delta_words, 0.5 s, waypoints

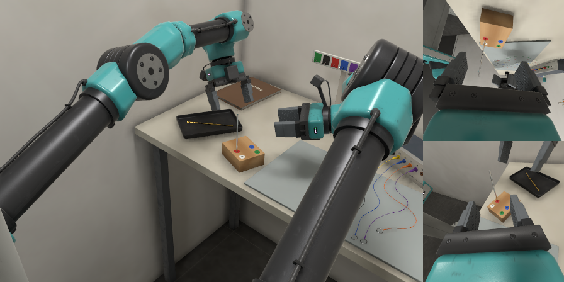R 181 531 877, -94 21 25, 26 0 97, 60. L 60 532 985, 24 85 -47, 89 0 46, 94. Camera 676, 0 56 83, 100 -1 0

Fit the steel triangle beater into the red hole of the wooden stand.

done
